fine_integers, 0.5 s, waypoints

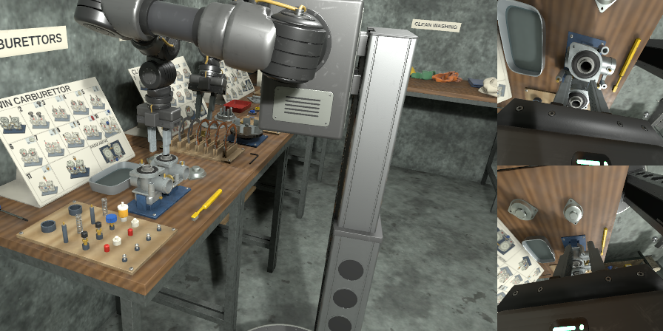R 379 -205 1049, 0 34 -94, -100 0 0, 28. L 439 -4 1000, 0 0 -100, -99 14 0, 32. Base. Camera -20 986 1428, 18 -90 -40, -97 -23 6
37910,-20526,104946,-20296,20319,3531,2775,43864,-392,100033,-20564,23702,-41,3176,0,0,0

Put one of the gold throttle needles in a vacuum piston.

37963,-20437,104929,-20303,20328,3528,2775,51778,17902,95506,-20597,23704,-13,3176,9,0,-1
